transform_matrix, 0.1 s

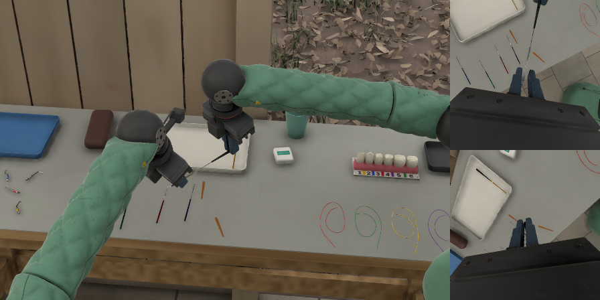R 806 -420 168, 11 -27 -96, -99 10 -14, 6. L 818 -261 168, 8 -51 -86, -99 7 -14, 13. Camera 27 538 1069, 51 -62 -59, -77 -64 0
right matrix: -0.131 -0.985 0.109 0.806 -0.958 0.097 -0.269 -0.420 0.254 -0.140 -0.957 0.168; gripper: 0.006
left matrix: -0.133 -0.988 0.080 0.818 -0.856 0.074 -0.511 -0.261 0.499 -0.136 -0.856 0.168; gripper: 0.013

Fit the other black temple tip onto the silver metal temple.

right matrix: -0.131 -0.985 0.109 0.805 -0.958 0.098 -0.270 -0.418 0.255 -0.140 -0.957 0.169; gripper: 0.000
left matrix: -0.132 -0.988 0.077 0.819 -0.853 0.074 -0.517 -0.260 0.506 -0.134 -0.852 0.169; gripper: 0.000
